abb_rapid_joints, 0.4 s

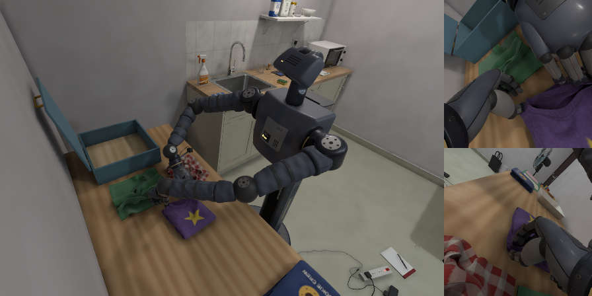R joints 58 52 -86 90 123 -52 -84, 449 -154 840, -3 21 -98, -14 97 21, 21, tips 16 28 125, 21 65 125, 4 65 126, -13 65 122, -27 68 109. L joints 70 -9 -92 36 99 -51 -45, 588 -137 842, -2 10 -99, -14 99 10, 21, tips 15 -29 124, 21 -65 126, 4 -65 126, -13 -65 122, -27 -67 110. Torso joints 740. Base. Camera 743 496 1690, -46 -64 -62, -85 53 9
T_ROB_R: MoveAbsJ [57.8,51.7,-85.6,90.5,122.6,-51.5,-84.4], vmax, fine, tool0;
T_ROB_R: g_MoveTo 21.5;
T_ROB_R: Set_thumb [15.6,28.3,124.9];
T_ROB_R: Set_index [20.9,64.7,125.3];
T_ROB_R: Set_middle [4.1,65.0,125.5];
T_ROB_R: Set_ring [-12.6,65.1,121.5];
T_ROB_R: Set_little [-27.4,67.7,108.9];
T_ROB_L: MoveAbsJ [70.2,-9.0,-91.7,36.2,99.3,-51.1,-45.3], vmax, fine, tool0;
T_ROB_L: g_MoveTo 21.2;
T_ROB_L: Set_thumb [15.0,-28.9,124.3];
T_ROB_L: Set_index [20.9,-65.1,125.7];
T_ROB_L: Set_middle [3.9,-65.2,125.6];
T_ROB_L: Set_ring [-12.7,-65.0,121.7];
T_ROB_L: Set_little [-27.3,-67.5,109.5];
Set_torso [740.2];
Set_base [0.0,0.0,0.0];

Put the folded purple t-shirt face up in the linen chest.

T_ROB_R: MoveAbsJ [59.8,53.1,-86.8,91.9,118.9,-52.2,-81.1], vmax, fine, tool0;
T_ROB_R: g_MoveTo 21.2;
T_ROB_R: Set_thumb [15.7,28.1,124.4];
T_ROB_R: Set_index [20.9,64.4,125.6];
T_ROB_R: Set_middle [3.9,65.0,125.2];
T_ROB_R: Set_ring [-12.3,65.7,121.9];
T_ROB_R: Set_little [-27.3,67.7,108.8];
T_ROB_L: MoveAbsJ [69.5,-10.6,-89.8,33.9,99.9,-49.9,-47.5], vmax, fine, tool0;
T_ROB_L: g_MoveTo 21.1;
T_ROB_L: Set_thumb [15.0,-29.1,124.3];
T_ROB_L: Set_index [21.0,-65.0,125.8];
T_ROB_L: Set_middle [3.9,-65.1,125.6];
T_ROB_L: Set_ring [-12.8,-65.2,121.7];
T_ROB_L: Set_little [-27.2,-67.6,109.5];
